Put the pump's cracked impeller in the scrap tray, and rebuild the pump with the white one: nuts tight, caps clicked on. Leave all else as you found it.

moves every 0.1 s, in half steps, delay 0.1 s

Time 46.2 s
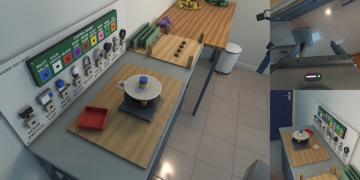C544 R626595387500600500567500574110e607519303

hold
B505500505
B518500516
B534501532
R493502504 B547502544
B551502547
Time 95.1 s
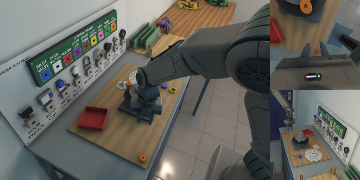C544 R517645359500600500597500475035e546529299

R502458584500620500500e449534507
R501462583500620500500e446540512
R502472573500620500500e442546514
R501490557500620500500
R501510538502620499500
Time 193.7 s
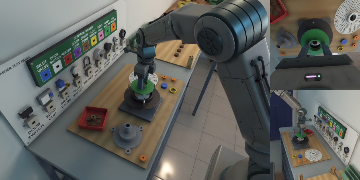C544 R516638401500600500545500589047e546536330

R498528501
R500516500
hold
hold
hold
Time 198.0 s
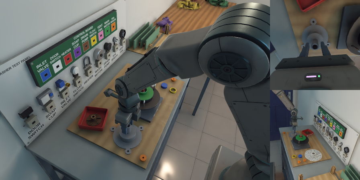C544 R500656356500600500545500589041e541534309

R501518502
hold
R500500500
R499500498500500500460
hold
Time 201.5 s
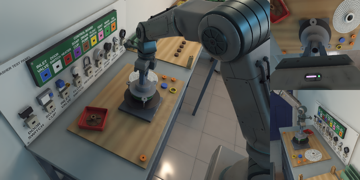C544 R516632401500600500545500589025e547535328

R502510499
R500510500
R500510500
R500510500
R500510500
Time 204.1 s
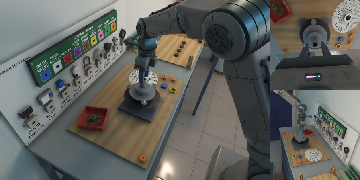C544 R517627402500600500545500589041e549534327

R547516569500488500500
R555540581500488500500
R557554584500490500500
R556560583500490500497
R555562581500490500500e499550572
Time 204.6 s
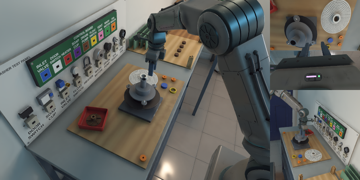C544 R529632419500600500536500593041e550539341

R557564580502490499500
R554564579503490501500
R554564579501490502500
R554564579500490500500
R550564573500490500500
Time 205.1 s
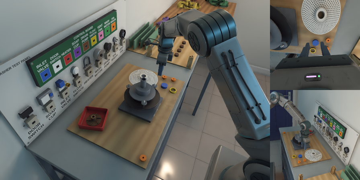C544 R543648440500600500528500596038e552554360

R539562556502490499500
R526550536503492501500
R511530517
R503512505
hold
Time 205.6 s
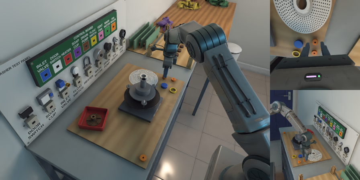C544 R552662453500600500520500598038e557567373

R499500498500498500500
hold
R500500500500500500500
R500504500
R500514500
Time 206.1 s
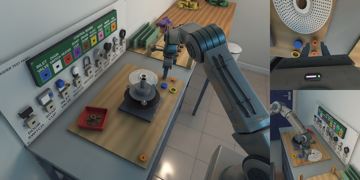C544 R552663453500600500520500598038e557567373

R499524498
R500528500
R500522500
R500512500
hold
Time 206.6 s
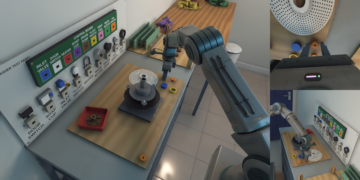C544 R552668453500600500520500598038e557570374

hold
R502500499500500500462
hold
hold
hold
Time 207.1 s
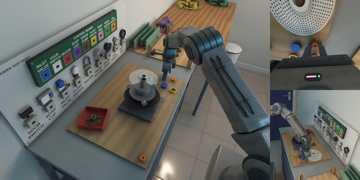C544 R552669453500600500520500598025e557570374

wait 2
R500492500
R496480498500496500500
R480462484500476500500e490474480
R461448466500456500500
R438444449500444500500
R429448439500442500500
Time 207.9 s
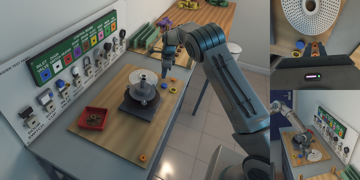C544 R548662450500600500504500600025e556564370

R421450434499442498500
R420450433499442498500
R420450433500444500500
R423452433500444500500
R423452433500442500500
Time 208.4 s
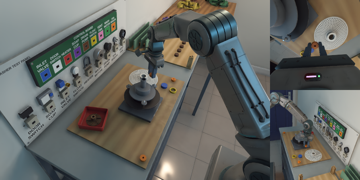C544 R528648433500600500452500588025e552551357

R420454433500442500500e487472454
R419458431500444500500
R420470433500444500500
R435492444500442500500
R453514461500442500500
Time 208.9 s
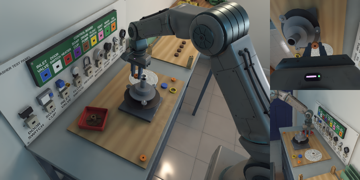C544 R507637415500600501415500552025e549543345

R474520479498444501500
R491514494500448500500
R500506500500466500500
hold
hold
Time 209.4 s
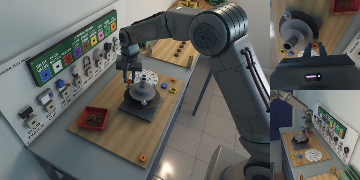C544 R501640410500600500400500508025e549544346

hold
R500504500
R500508500
R500510500
R500510500
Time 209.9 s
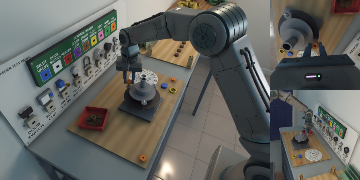C544 R500641410500600500400500508025e549544346

R500512500
R500512500
R500512500
R502510499
R500508500
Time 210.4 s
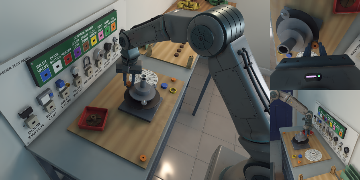C544 R500644410500600500400500508025e548545347

hold
hold
R500508500500546500500
R500508500500594500500e474504481
R500508500500616500500e468506476
R500508500500618500500e469506477
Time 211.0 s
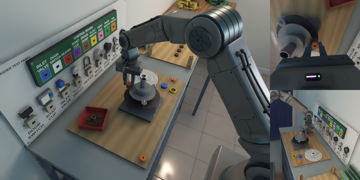C544 R500644410500600500408500539025e546546346

R500508500498618501500e471508481
R500508500498618501500
R500508500500618500500
R500508500500620500500
R500508500498620501500
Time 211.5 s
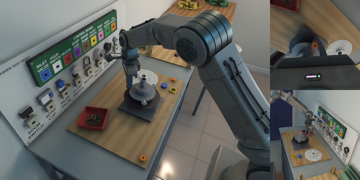C544 R501644410500600500489500599025e538547340

R500508500498618501500e467518479
R500508500500618500500
R500508500500618500500
R500508500498618501500
R500510500498618501500
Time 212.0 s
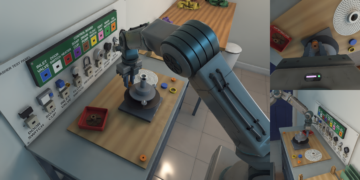C544 R500644410500600501582500558025e531551334

R500510500498618501500
R500510500498618501500e467526483
R500510500498620501500e466530481
R500510500498620501500
R500510500500618500500
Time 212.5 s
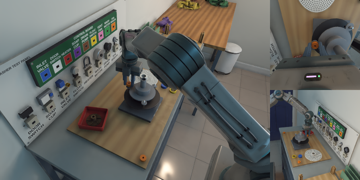C544 R500644410500600500590500457025e524556330

R500510500500618500500
R500510500498618501500e472532487
R502510499498618501500
R502510499500618500500
R502510499500612500500
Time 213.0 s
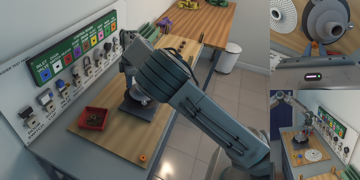C544 R500644410500600500506500400025e517563326

R502510499499572498500
R502510499499528498500
hold
hold
R500500500500500500500
hold
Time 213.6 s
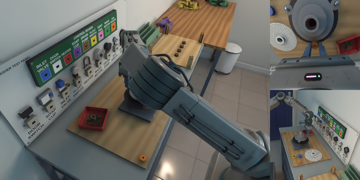C544 R500644410500600500455500411025e515566325

hold
hold
R500500500500500500510
hold
hold
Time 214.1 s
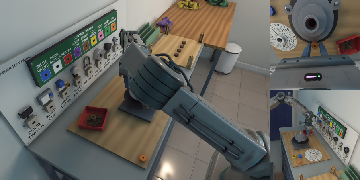C544 R500644410500600500455500411035e515566325

hold
R500500500500496500500
R500504500500460500500
R502508499500414500500
R503506501500386500500
R500500500500378500500e520476513
